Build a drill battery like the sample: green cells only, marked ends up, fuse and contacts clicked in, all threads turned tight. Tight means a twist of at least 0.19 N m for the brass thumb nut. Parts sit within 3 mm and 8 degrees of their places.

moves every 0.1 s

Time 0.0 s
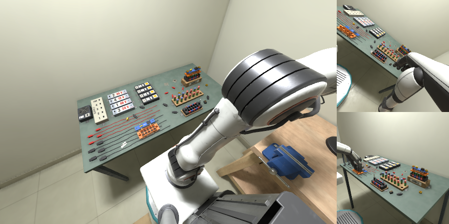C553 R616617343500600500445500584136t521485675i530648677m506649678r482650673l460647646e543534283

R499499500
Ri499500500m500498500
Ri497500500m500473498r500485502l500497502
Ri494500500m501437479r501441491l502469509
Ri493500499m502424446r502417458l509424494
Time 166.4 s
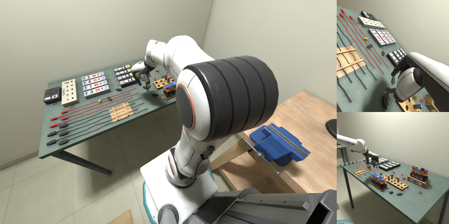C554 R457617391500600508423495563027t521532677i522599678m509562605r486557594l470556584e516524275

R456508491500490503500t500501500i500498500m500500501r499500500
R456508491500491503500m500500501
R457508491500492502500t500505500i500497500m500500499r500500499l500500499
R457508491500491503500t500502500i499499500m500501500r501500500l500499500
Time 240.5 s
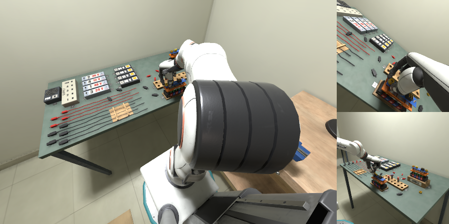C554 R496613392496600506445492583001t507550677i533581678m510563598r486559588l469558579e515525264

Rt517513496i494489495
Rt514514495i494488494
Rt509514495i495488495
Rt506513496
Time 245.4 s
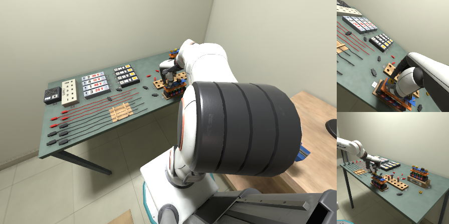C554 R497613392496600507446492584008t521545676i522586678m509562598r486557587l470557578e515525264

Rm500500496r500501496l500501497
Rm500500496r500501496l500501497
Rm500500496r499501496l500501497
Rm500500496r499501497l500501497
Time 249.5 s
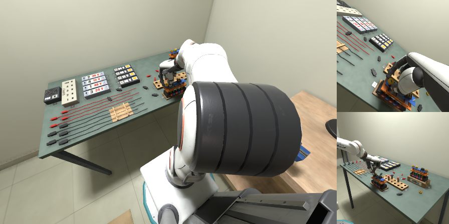C554 R497613392496600507446492584000t505552676i539579677m509563599r486559588l469558579e515525264

Rt511514498i492486495
Rt513509499i494490497
hold
Rt514509498i495490496
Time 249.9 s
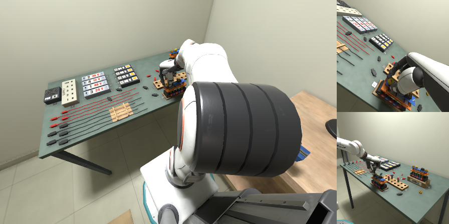C554 R497613392496600507446492584000t508551677i535580679m509563599r486559588l469558579e515525264

Rt514511497i494489495
Rt514512496i493489494
Rt513513495i493487494
Rt513514495
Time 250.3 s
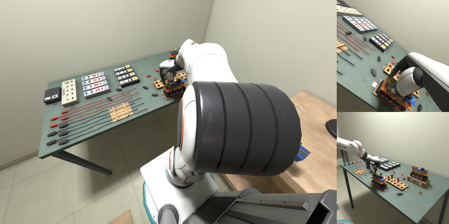C554 R497613392496600507446492584006t516547677i527585678m509563599r486559588l469558579e515525264

Rt511515495i496485495
Rt509516495
Rt502498500i498502500
Rt500495500i500505500
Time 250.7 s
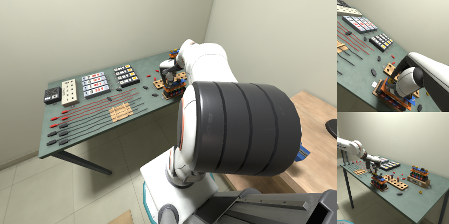C554 R497613392496600507446492584010t521544677i522587678m509563599r486559588l469558579e515525264

Rt499495500i501505500
Rt494498500i506502500
Rt487503500i512498500
Rt484507500i515493500
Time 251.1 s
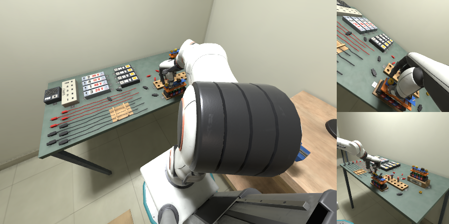C554 R497613392496600507446492584012t511543677i532589678m509563599r486559588l469558579e515525264

Rt488509499i511491499
Rt497510499i503491499
Rt507513499i496488497
Rt512514498i493485496
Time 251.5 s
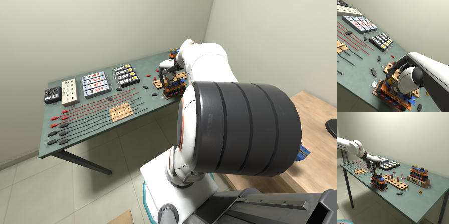C554 R497613392496600507446492584000t506553676i538578677m509563599r486559588l469558579e515525264

Rt513509499i494490497
Rt513508499
Rt513508498i494490495
Rt513510497i494490495
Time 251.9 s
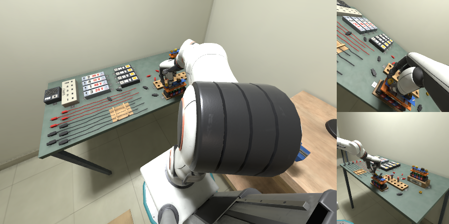C554 R497613392496600507446492584001t509550677i534581678m509563599r486559588l469558579e515525264

Rt514511496i494489494
Rt514512496i494488495
Rt513513495i494487495
Rt512515495i495486495
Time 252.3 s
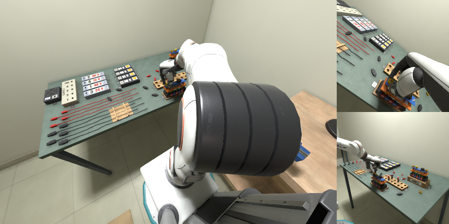C554 R497613392496600507446492584006t516547676i527585678m509563599r486559588l469558579e515525264

Rt511516495
R500499499t504499500i498501500
Rt501496500i499504500
Rt500495500i500504500
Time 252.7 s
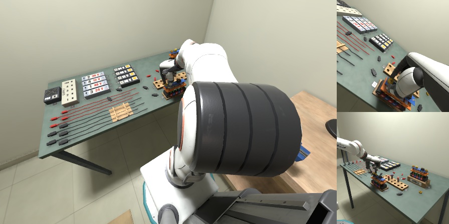C554 R497613392496600507446492584012t521543676i522589678m509563599r486559588l469558579e515525264

Rt496497499i503503499
Rt490501500i510499500
Rt484506500i514495500
Rt485509500i514492500
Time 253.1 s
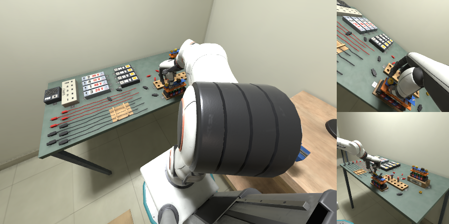C554 R497613392496600507446492584011t511543676i533588678m509563599r486559588l469558579e515525264

Rt493509499i507492499
Rt504511499i499489498
Rt511514498i493486496
Rt512513498i493486496
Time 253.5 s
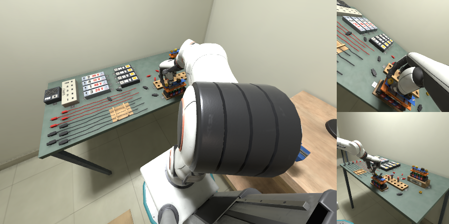C554 R497613392496600507446492584000t506554676i537579678m509563599r486559588l469558579e515525264

Rt512508499i494490496
Rt513508499
Rt513508498i494490495
Rt514510497i494489495
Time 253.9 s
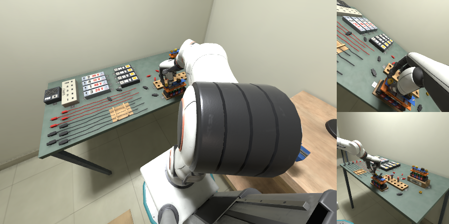C554 R497613392496600507446492584001t510551676i534582678m509563599r486559588l469558579e515525264

Rt514511496i493488495
Rt514512496i493487495
Rt513514495i494486494
Rt512515495
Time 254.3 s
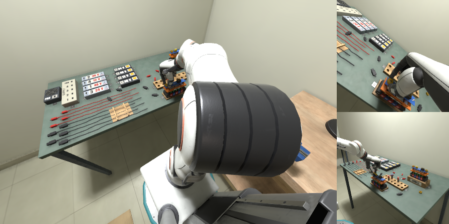C554 R497613392496600507446492584007t519547676i524586678m509563599r486559588l469558579e515525264

Ri499484495
Rt501497500i498502500
Rt499494500i499505500
Rt497495500i502504500
